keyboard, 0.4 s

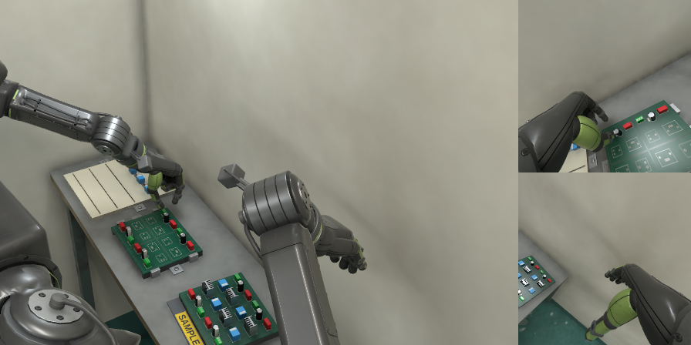R 111 631 616, 0 100 0, 74 0 68, 96, tips 15 -12 123, 21 106 124, 4 106 125, -13 107 122, -28 104 102. L -155 876 1068, 6 99 -9, -79 0 -61, 10, tips 15 -29 124, 15 -64 125, 7 -44 71, -10 -42 63, -21 -39 57. Base. Camera 940, 3 59 81, 100 -6 0

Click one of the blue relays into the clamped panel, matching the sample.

L> a49 f6 w81 i4 e1 j3 middle -1 0 2 ring 0 1 2 little 0 0 1
